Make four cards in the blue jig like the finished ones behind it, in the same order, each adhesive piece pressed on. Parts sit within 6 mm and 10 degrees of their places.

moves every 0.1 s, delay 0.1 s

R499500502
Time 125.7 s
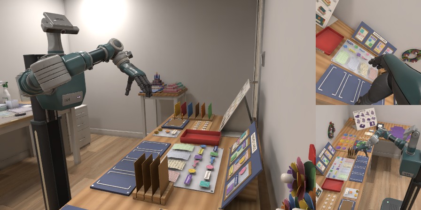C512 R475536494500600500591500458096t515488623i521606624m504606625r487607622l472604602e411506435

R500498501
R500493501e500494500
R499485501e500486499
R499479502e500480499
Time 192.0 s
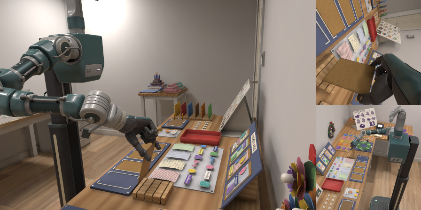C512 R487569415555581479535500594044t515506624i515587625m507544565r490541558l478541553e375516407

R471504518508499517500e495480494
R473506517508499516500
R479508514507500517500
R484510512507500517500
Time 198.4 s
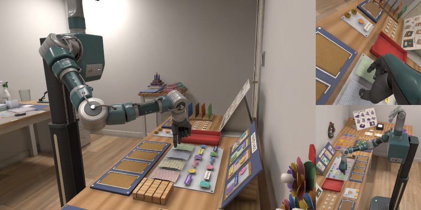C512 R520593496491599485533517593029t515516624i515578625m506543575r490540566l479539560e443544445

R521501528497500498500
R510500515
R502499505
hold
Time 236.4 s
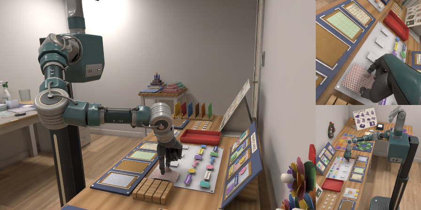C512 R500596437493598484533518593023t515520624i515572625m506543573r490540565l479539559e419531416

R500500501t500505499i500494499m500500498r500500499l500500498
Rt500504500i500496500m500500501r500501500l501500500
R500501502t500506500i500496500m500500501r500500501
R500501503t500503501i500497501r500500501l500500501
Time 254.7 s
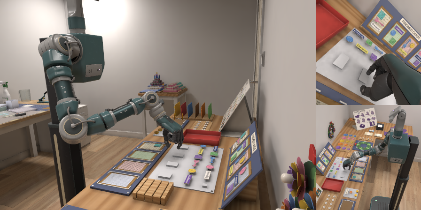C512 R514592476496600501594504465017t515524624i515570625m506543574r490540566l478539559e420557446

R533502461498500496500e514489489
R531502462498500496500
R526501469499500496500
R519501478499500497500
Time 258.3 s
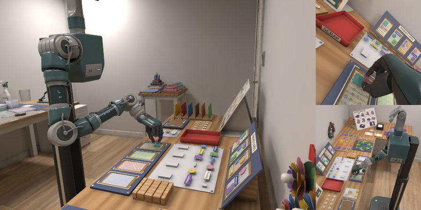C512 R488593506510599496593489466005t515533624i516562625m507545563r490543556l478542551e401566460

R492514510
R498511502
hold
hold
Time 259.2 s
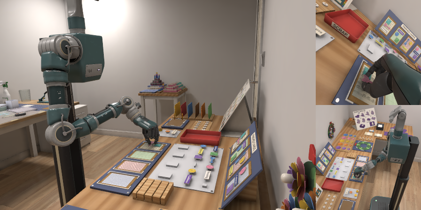C512 R486597508510599496593489466007t515532624i515563625m507545563r490543556l478542551e399567460

Rt500498500i500502500
Rt500498500i500502500
Rt500498500i500501500
Rt500498500i500499500
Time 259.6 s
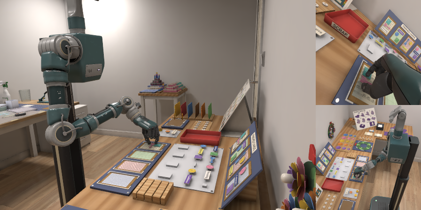C512 R486597508510599496593489466010t515530624i515565625m507545563r490543556l478542551e399567460

R499499501
R499498501
R497496501501500504500t500498500i500501500m500500502r500499502l500499501
R494494501504500510500m500498506r500496504l500500503
R492495502506500514500i500502500m500499504r500499505l500499504
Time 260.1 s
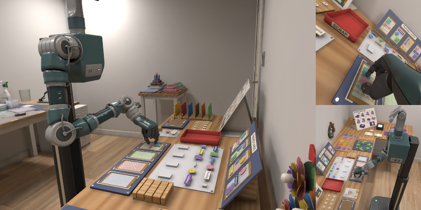C512 R485596508506600497594494465012t515528624i515565625m507545564r490542557l478541552e401567461

R492498502506500513500m500499506r500499503l501497504
R494502502504499510500m500500505r500501504l501498505
R497506501m500500505
R499507501t500499500r500501503
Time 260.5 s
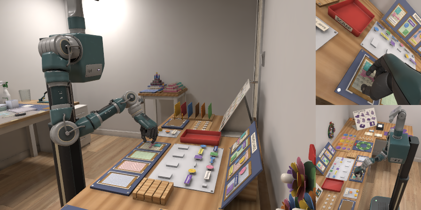C512 R482596508489599504593512466012t515528624i516567625m507543571r490541563l479539558e403567462

Rm499500502r500500502l500500501
Ri499501501
Rm500500501r500499501
Rr500499501
Ri499502501
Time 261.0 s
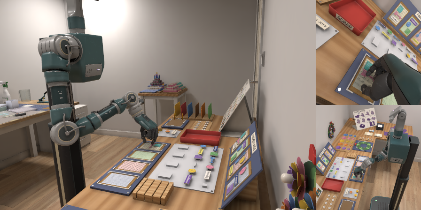C512 R482596508489599504594511466013t514527624i515565625m507543574r490540566l478539559e403567462

hold
R498502501t501499500i500505500
R498500501
R500492498
R504481493i499504500
R513481482499501499500i499500500
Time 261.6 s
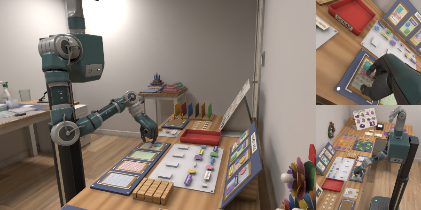C512 R483592506489599504593512466016t515526624i515571625m506544574r490540566l478539559e404567462

R522491468499501498500i500498500e511492480
R528499457499500498500
R530501454499500497500
R530501455499500497500
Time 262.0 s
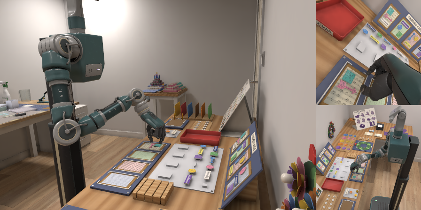C512 R496591488492600503594509466015t515526624i515569625m507543574r490540566l478539559e409563453

R529501456499500497500
R530501455498500497500
R530502455498500497500
R530502455499500497500
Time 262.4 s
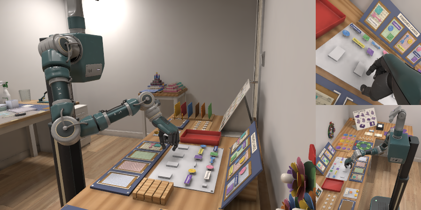C512 R509592471495600501594505466015t515526624i515569625m507543574r490540566l478539559e413559445

R529501455499500497500e513487483
R529501455499501497500e515486484
R529501455499501497500
R530501455498500497500
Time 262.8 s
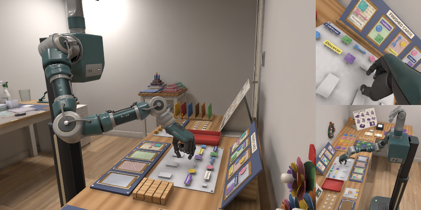C512 R523593451498600501594502465015t515526624i515569625m507543574r490540566l478539559e420553439

R530500455498500497500
R526501460499500497500
R521500468
R513500480499500498500
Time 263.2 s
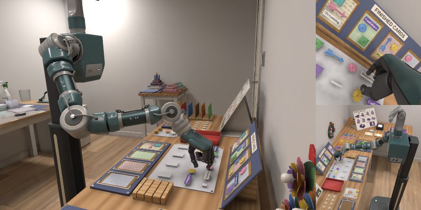C512 R537594433502600499594498465015t515526624i515569625m507543574r490540566l478539559e429547437

R505499493
R500500500
hold
hold
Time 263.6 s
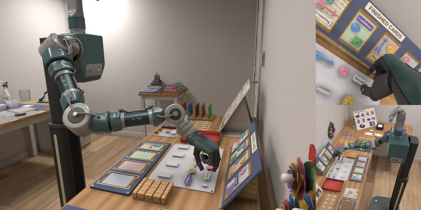C512 R537594432503600499594497466015t515526624i515569625m507543574r490540566l478539559e430547437

R499505502
R499510502
R499512502
R499511502t500501500i500498500
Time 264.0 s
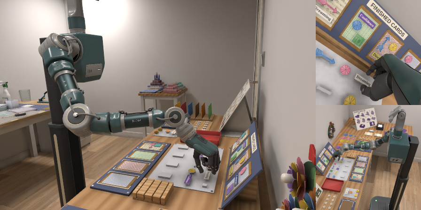C512 R537598432503600499594497466015t515526624i515569625m507543574r490540566l478539559e430548438

R500507501t500507500i501492500
Rt500510500i501489500
R499500501t500501500i500498499
R499500501t500505499i500495498m500500498r500500498l501500499
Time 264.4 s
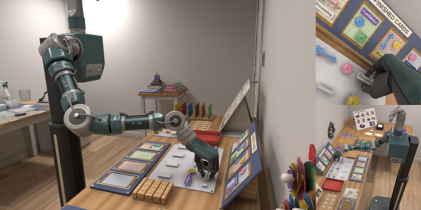C512 R537600432503600499594497466006t515532624i516562625m506544574r490540566l478539559e430548438

Rt501507498i501493498m500500497r500500497l501501497
Rm500500497r500500497
Rt500507498m500500497r500500497l501500497
R500498501t500508498i501493498m500500497r500500497l500500498
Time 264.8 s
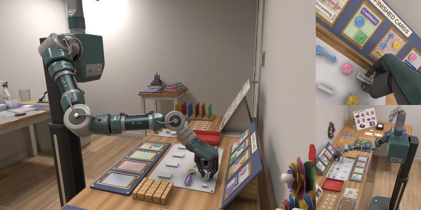C512 R537600432503600499594497466004t515533624i516560625m507544571r490540562l479540556e430548438

R499495502m500500497r500500497l500500498
R497486505m500500497r500500497l500500498
R493480509
R483485523t501507498m500500497r500501498l500501498
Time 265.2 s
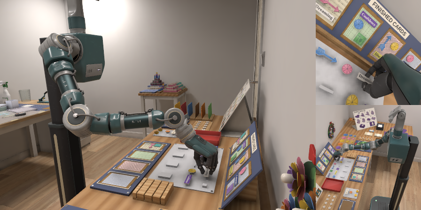C512 R535594434503600499594497465004t515533624i516560625m507544567r490540559l479540553e428548437

R473494537499500499500
R469499545m500500497r500501498
R468500546e475513507
R468500546500500499500m500501498r499501499l500501499e476512508
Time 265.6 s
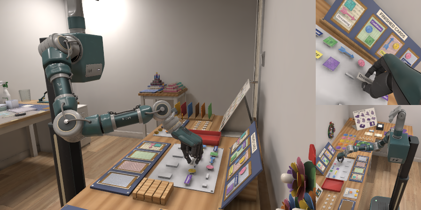C512 R523593450504600498594495465004t515533624i516560625m507544564r490541557l478541552e417554439

R468500544e476513510
R468500545499500499500e478513514
R468500545r500501499e479512515
R468500546500500499500e480511517
